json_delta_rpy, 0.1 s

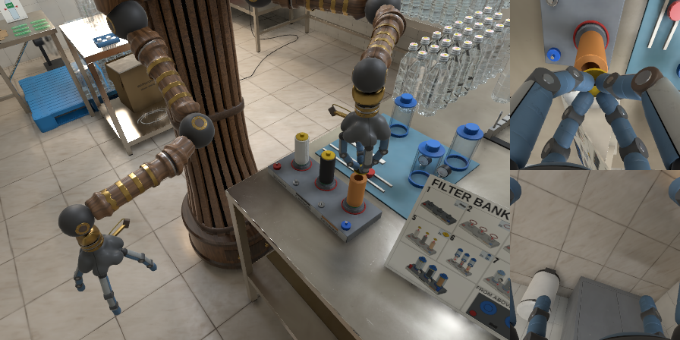R 625 -554 -8, 0 0 -100, 99 -17 0, 195, tips 0 -110 179, 109 0 179, 0 109 179, -109 0 179. L 771 221 220, 7 3 -100, -89 46 -5, 11, tips 0 15 177, 15 0 177, 0 -16 177, -15 1 178. Base. Camera 1322 -325 924, -68 26 -69, 43 90 -8

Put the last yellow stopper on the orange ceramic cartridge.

{"left": {"position": {"x": 0.3, "y": -0.9, "z": -2.5}, "grip": 0.00}}
